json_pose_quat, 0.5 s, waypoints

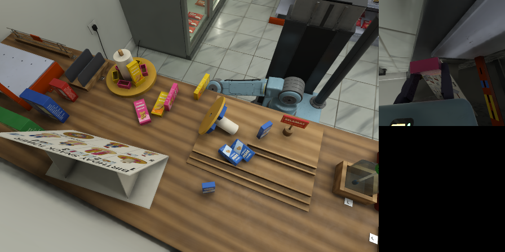R 378 -465 169, 38 -48 -79, 78 62 0, 43. Base. Camera 886 -144 1604, -42 -25 -87, -40 91 -7
{"arm": {"position": [0.378, -0.465, 0.169], "rotation": [0.293, 0.410, 0.852, -0.141], "gripper": 0.043}, "base": [0.000, 0.000, 0.000]}

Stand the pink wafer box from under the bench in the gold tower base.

{"arm": {"position": [0.238, -0.495, 0.295], "rotation": [0.268, 0.209, 0.915, -0.217], "gripper": 0.034}}
